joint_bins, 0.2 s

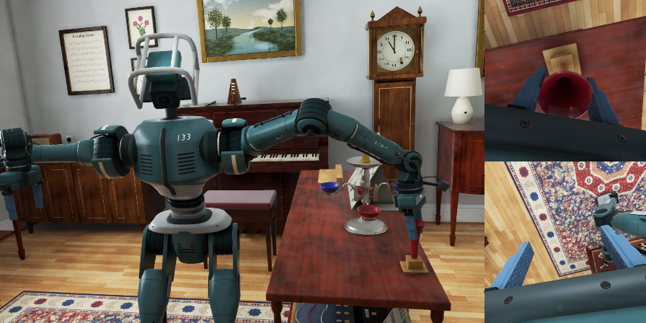R joints 116 91 -96 128 -78 106 -44, 301 -377 246, 0 0 -100, -99 14 0, 89. L joints 121 44 108 77 62 54 -50, 186 738 116, 7 12 -99, 88 -48 0, 52. Torso joints 388. Base. Camera 1346 413 592, -97 -14 -21, -13 99 -6

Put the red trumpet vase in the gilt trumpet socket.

128 128 128 128 128 128 128 207 135 121 116 131 125 137 129 110 128 128 128 128
